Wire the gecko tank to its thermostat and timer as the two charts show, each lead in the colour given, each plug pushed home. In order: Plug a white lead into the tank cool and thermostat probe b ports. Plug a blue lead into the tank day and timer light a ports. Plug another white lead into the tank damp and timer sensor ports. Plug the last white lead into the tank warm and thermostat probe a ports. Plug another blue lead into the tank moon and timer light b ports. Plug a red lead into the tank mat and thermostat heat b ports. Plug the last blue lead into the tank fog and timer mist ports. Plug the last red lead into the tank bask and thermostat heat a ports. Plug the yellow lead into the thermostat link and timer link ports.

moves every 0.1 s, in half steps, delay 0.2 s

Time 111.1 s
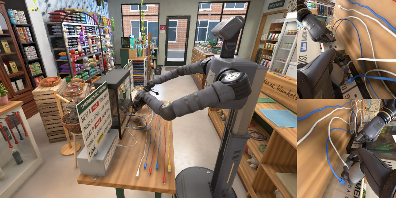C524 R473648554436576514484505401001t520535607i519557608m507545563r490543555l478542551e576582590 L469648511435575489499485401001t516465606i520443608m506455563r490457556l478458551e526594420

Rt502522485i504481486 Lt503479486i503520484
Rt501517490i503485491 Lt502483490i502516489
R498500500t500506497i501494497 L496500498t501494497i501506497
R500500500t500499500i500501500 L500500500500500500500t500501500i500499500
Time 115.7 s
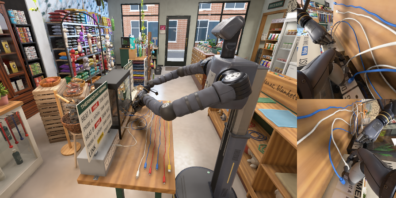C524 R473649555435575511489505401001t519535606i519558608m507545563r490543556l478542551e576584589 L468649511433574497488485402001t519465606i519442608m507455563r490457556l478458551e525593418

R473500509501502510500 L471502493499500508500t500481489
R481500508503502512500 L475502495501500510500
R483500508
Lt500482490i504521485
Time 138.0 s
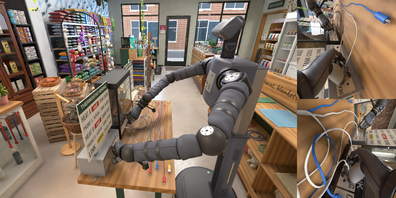C524 R463649480430571507489499401001t520535605i519557607m506545563r490543556l478542551e546589559 L455649393434575508488500401000t518463605i518442607m507456570r490460562l479460556e549580346

Lm500500497l500500498
L492500501
L488500501t501492496m500500497r500499498l500499498
L486500502t501490495i501510494m500500497
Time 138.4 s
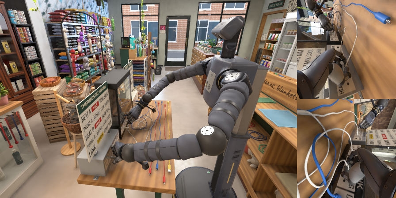C524 R463649480430571507489499401001t520535605i519557607m506545563r490543556l478542551e545589558 L455649393434575507488500401000t518464605i520443607m507456566r490460559l479460553e549579346

Lt501488493i501512492r500499498
Lt501486493i501514491m500499498r499499499l500499499
L488502501t501484491i501516489
Lt502482490i501518488r500499499
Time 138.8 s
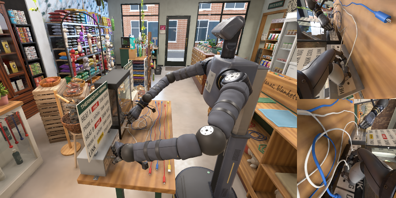C524 R463649480430571507489499401001t520535605i519557607m506545563r490543556l478542551e545589558 L454649393434575507489500401000t519463605i522443607m507456563r490459557l478459552e549579346

Lt502481489i502519487r500499499
hold
Lt503482489r500499499
L484500502
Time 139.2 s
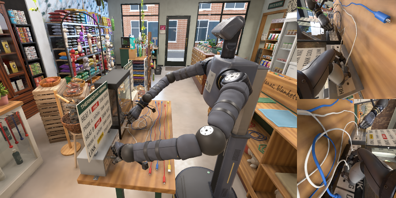C524 R463649480430571507489499401001t520535605i519557607m506545563r490543556l478542551e545589558 L455649393434575508488500401000t518463605i519443607m507455562r490458556l478458551e549580346

L480500500
L476498501
L470496499500498502500
L468496500500498504500t501484492
L470494501501498508500
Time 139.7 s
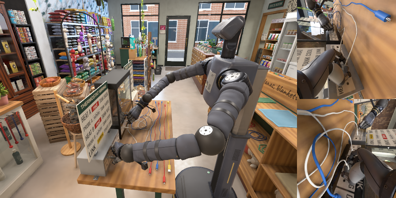C524 R463649480430571507489499401001t520535605i519557607m506545563r490543556l478542551e545589558 L454650393435575508488500401000t519462603i519443607m507455562r490457556l478458551e548580347

L474494501501498512500
Lt500485492i503516490
L484484500502498504500t500484491i503516490
hold
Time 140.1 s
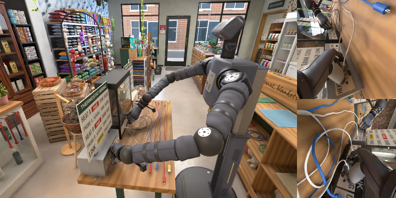C524 R463649480430571507489499401001t520535605i519557607m506545563r490543556l478542551e546589559 L452651393431572508488499401000t521458603i520447605m507455562r490457556l478458551e548582348

Lt500484490i503517489
L482486502t500483489
L488492501t500487492i503513491m500500502r500500501l500500501
L494502501500500500500t498499499i500502497m500501506r500502506l500501503
L496504500500500498500t497509502i499492501m500501510r500502505l500501505
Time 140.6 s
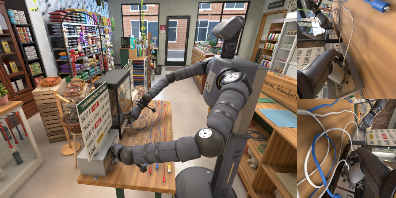C524 R463649480430571507489499401001t520535605i519557607m506545563r490543556l478542551e545589558 L452651393430571508488500401000t521458604i520448607m507455562r490457556l478458551e549583347

Lt497511502i498490501m500501509r500502508l501502507
Lt498510503i499491502m499500507
L496504502t499505501i499494501r500500504l501501503
Li500498500l500500502
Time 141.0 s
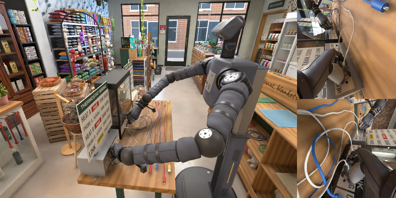C524 R463649480430571507489499401001t520535605i519557607m506545563r490543556l478542551e545589558 L452651393430571508488500401002t518466606i518440608m507457572r490460563l479460557e549583347

L496502502i500500499r500500501l500500502
L502500504499500494500i500501500
L508498503499500492500i500501500
L508496501499500492500
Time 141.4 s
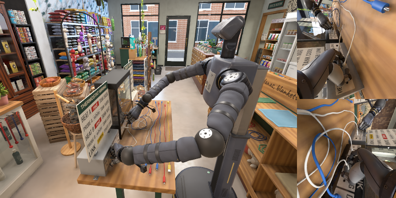C524 R463649480430571507489499401001t520535605i519557607m506545563r490543556l478542551e545589558 L452650393430571508488500401007t517469607i518437608m506457574r490460566l479461560e549582347

L504496500499498494500
L500500502500500496500l500500499
hold
L494504503500500498500
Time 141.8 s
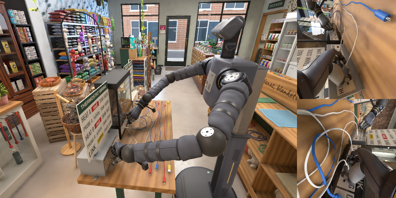C524 R463649480430571507489499401001t520535605i519557607m506545563r490543556l478542551e545589558 L454649393433574507489500401007t517469607i518437608m506457574r490460566l479461560e549580346

hold
L496502500
hold
hold
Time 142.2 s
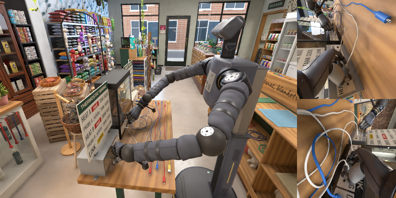C524 R463649480430571507489499401001t520535605i519557607m506545563r490543556l478542551e545589558 L455649393434575507489500401007t517469607i518437608m506457574r490460566l479461559e549580346

L494500503
hold
hold
L496502500
hold
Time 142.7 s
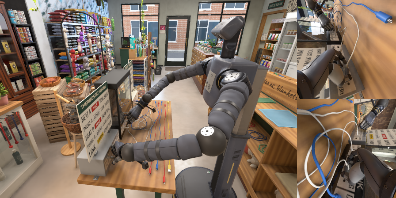C524 R463649480430571507489499401001t520535605i519557607m506545563r490543556l478542551e545589558 L455649393434575507489500401007t517469607i518437608m506457574r490460566l479461559e549580346

Lt500498500i500503500
Lt500495500i500505500
Li500505500
Li501505500
Lt500503500
Lt501496497i501507496m500500499r500500499l500500499
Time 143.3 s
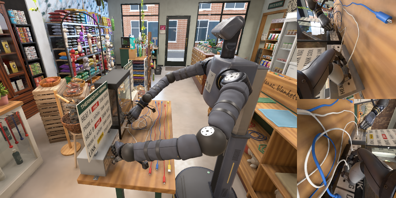C524 R463649480430571507489499401001t520535605i519557607m506545563r490543556l478542551e545589558 L455649393434575507489500401001t517465607i518441608m506457574r490460566l479461559e549580346

Lt502487492i503513491m500500497r500500497l500500497
Lt503479486i504518486
Lt503480487m500500497r500500497
Lt502481489i504518489m500500497r500500497l501499498
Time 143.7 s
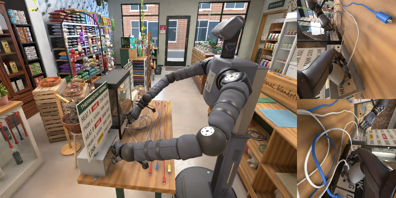C524 R463649480430571507489499401001t520535605i519557607m506545563r490543556l478542551e545589558 L455649393434575507489500401001t518466606i518443608m506457572r490460564l479461558e549580346

Lt502485492i503514492m500500497l501499498
Lt501490495i502510495m500500497r500500497l501499498
L494504499i502510494m500500497r500500497l500500498
L490504499m500500497l500500498
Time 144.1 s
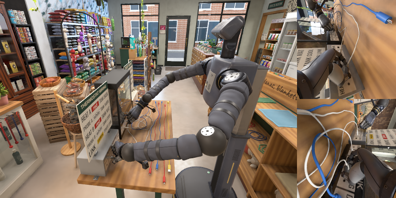C524 R463649480430571507489499401001t520535605i519557607m506545563r490543556l478542551e545589558 L455649393434575508489500401000t518465607i518443609m506456569r491460561l479460555e549580346

L488502499m500500497r500499497l500500498
L486502500t501488493i502512492m500500497l500499498
Lt501486492i503514491m500499498
Lt501484491i503516490m500499498r499499499
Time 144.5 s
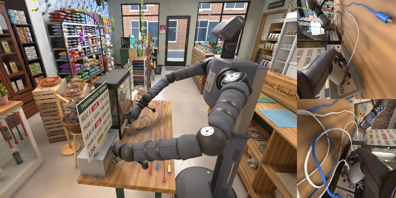C524 R463649480430571507489499401001t520535605i519557607m506545563r490543556l478542551e545589558 L454649393434575508488500401001t518465606i518443608m506456565r491460558l479460553e549580346

Lt501482490i502518488l500499499
Lt502480488i503520486r499498499
Lt503479487i505521485
Li504521485
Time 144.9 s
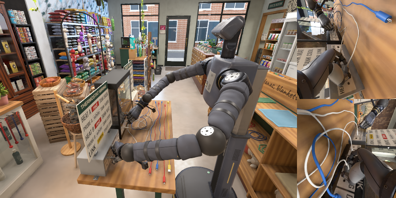C524 R463649480430571507489499401001t520535605i519557607m506545563r490543556l478542551e545589558 L454649393434575508488500401001t518465606i519442608m506455563r490459556l478458551e549580346

L486502502
L484500502
L480498500
L474498501
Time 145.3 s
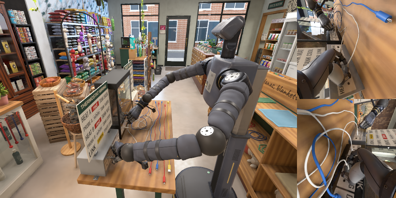C524 R463649480430571507489499401001t520535605i519557607m506545563r490543556l478542551e545589558 L454649393435575508488500401001t518465606i519443608m506455563r490457556l478458551e549580346

L470498501500498502500
L468500500500498504500
L474500499501498508500
L478498498501498512500
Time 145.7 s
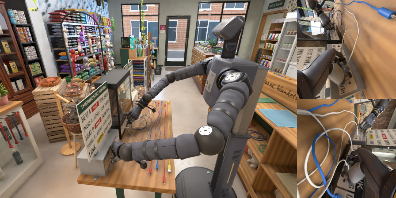C524 R463649480430571507489499401001t520535605i519557607m506545563r490543556l478542551e545589558 L452648394434575508488500401001t520465606i519443608m506455563r490457556l478458551e548581347

hold
hold
R491502505t500518489i503483489 L486502500t500482490i503518488e496492500
R498500502500500500500t500508496i501492496 L494504501500500500500t500492496i501508496
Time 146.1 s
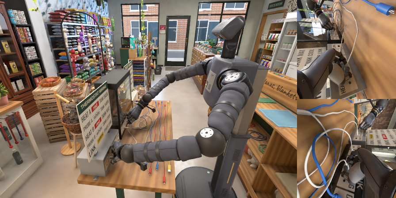C524 R463649480430571507489499401001t520535605i519557607m506545563r490543556l478542551e545589558 L452648394431572509488500401001t520465606i519442608m506455563r490457556l478458551e549582347

R500500500t500499500i500500499 L496502500t500501500i500499500
R500498500t500498500i500502499 L496500500t500502500i500498500
R506488499t500496502i500503500 L502490500500498498500t500504501i500497500
R516478498500500498500t500496500i500503500 L514480500t500504501i500496500
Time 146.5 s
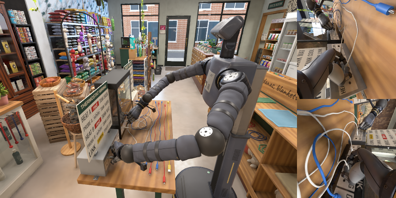C524 R463649480430571507489499401002t520534606i519559607m506545563r490543556l478542551e546590559 L452648394431571509488500401002t521466606i519441608m506455563r490457556l478458551e549581346

R536466498499500492500t500498499i500503500m500500501r500500501l500500501 L536466498499500494500t500503500m500500501
R552460500499502488500t499499499i499502500m500499505r500497503l501498503 L553460492499498490500t498500500i499497500m500501505r500503503l500501501
R559468525499514490500t498500500i499502500m500498507r500498506l501498505 L556468494499486490500t498500500m500500506r500502506l501502505
R557484556499528492500t498500501m500498508r500499504l500499503 L550484498499474490500t498500500m500500506r500501505l500502504
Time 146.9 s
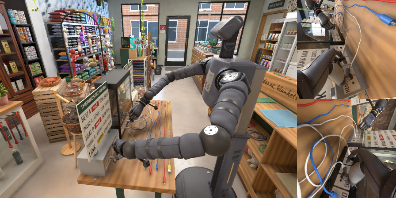C524 R468643480433574507489499401007t520531606i519562607m506545563r490543557l478542552e547588562 L457643393433574508489500401008t521469606i519438608m506456563r490457556l478458551e552577343

R547496573499534494500m500500506r500500503l500499502e552516548 L539494504499468494500m500500506r500500503l501502506
R537498574500532496500m500500505r500500502l500500502e549512543 L529498505500466496500t499500500m500501505r500500502l500501504
R527500559500526498500m500500502e540512532 L520500502500472498500r500500502l501501504
R519502544500520498500m500500502r500500502 L516500500502480500500m500500502r500500502
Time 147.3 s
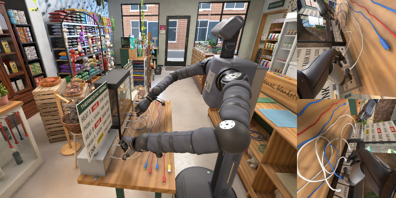C524 R480640493439577519469499405007t518531606i518563607m506543572r490541562l478539556e556590572 L468640392437577494509499400008t518469606i518437608m506456571r490459561l479461556e559568336

R516502536500518498500r500500502l500500502 L514502502502484498500r500500502
R516500534500516500500r500500502 L512502503502484498500r500500502e506500497
R519502546500520500500r500500502 L516504502500480498500r500500502e515516494
R525502562500528500500l501500501 L519502504500472500500e521530494
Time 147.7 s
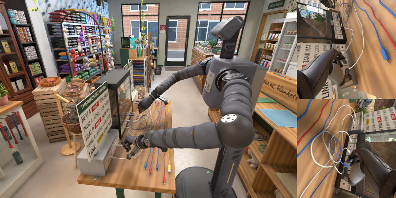C524 R485640503444578528455499411007t518531606i518563608m506543574r490541564l478540558e564592578 L471640392439578485523500403007t518469606i518436608m506457574r490460564l479461559e560562335

R530502573500534498500 L520500502500466500500e522536496
R531502577500534500500 L520500500500464500500e516530498
R531504577502534500500 L520502500500464500500e506522501
R529504577502536500500 L521502504500464502500
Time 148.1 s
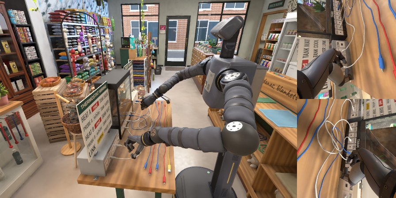C524 R491641518452578539436499423007t518531606i518563608m506543574r490541566l479539559e572592583 L476641392445579472544499410007t518469606i518436608m506457574r490460566l479461560e564568334

R529504579500536500500 L521504504500464502500
R529504579500536500500 L521504504500466500500
R529506577502536498500 L521504504498466500500
R529506577502534498500 L521506504498464500500
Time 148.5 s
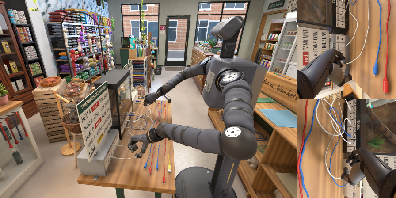C524 R498642535464578550418499443007t518531606i518563608m506543574r490541566l479539559e582591589 L481642392454579459567500425007t518469606i518436608m506457574r490460566l479461560e564572334

R529508577500534500500 L521508504500466500500
R529510579500536500500e528480517 L520508502500466500500
R529510579502536500500 L523510503498464500500
R529512579502536500500 L521512504498464500500
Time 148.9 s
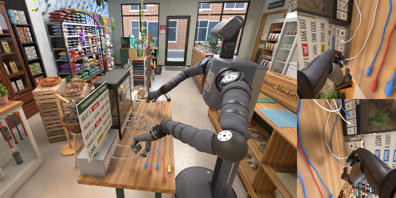C524 R505643553479579558406499467007t518531606i518563608m506543574r490541566l479539559e589589593 L486643392466579448584500445007t518469606i518436608m506457574r490460566l479461560e561578337

R531516581500534500500 L520516502500466500500
R529518581500534500500 L520520500500466498500
R527524575500532498500 L520526498498468498500
R523530562500526498500 L516530498498474500500
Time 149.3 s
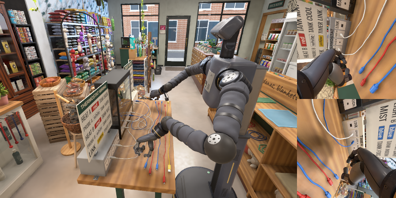C524 R513646571495578562400499493007t518531606i518563608m506543574r490541566l479539559e595585596 L491646392481579441595500470007t518469606i518436608m506457574r490460566l479461560e557584342

R515528543502518500500 L510530497500480500500e488518517
R509524523502510500500 L506524495500490500500
R503516510 L502516496500496500500
L502510498
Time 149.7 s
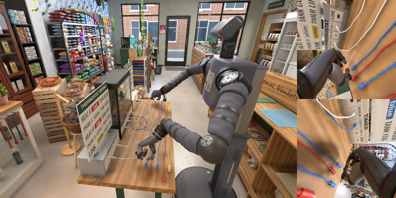C524 R517652583507578562401500511007t518531606i518563608m506543574r490541566l479539559e599584597 L494652392492578438599500488007t518469606i518436608m506457574r490460566l479461560e554590347

R500502500
L500500500
hold
hold
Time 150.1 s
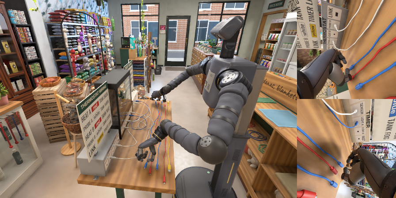C524 R517654584507578562401500511007t518531606i518563608m506543574r490541566l479539559e599585596 L495654391493578438599500489007t518469606i518436608m506457574r490460566l479461560e554591348

hold
hold
L504498500
L506496499
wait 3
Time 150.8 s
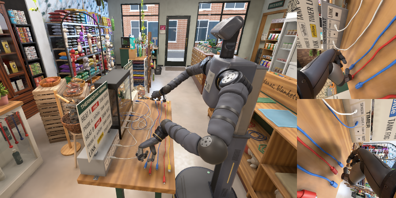C524 R517654584507578562401500511007t518531606i518563608m506543574r490541566l479539559e599585596 L495654391493578438599500489007t518469606i518436608m506457574r490460566l479461560e554591347

R502508502500484500500
R504516502500470502500
R504520502498478502500
R500520502
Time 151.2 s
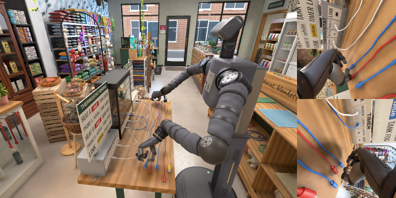C524 R517655584502578562400500503007t518531606i518563608m506543574r490541566l479539559e600584597 L495654391493578438599500489007t518469606i518436608m506457574r490460566l479461560e554591347

R498518500
R498512498
R494506501
R486502502
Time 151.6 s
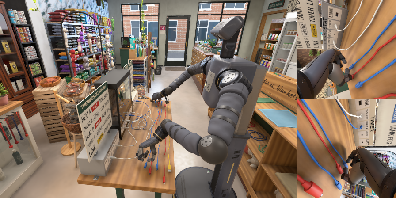C524 R517659584497579562400499497007t518531606i518563608m506543574r490541566l479539559e602583597 L495654391493578438599500489007t518469606i518436608m506457574r490460566l479461560e554591347

R478500502e481504496
R472500503
R472500503
R480498502
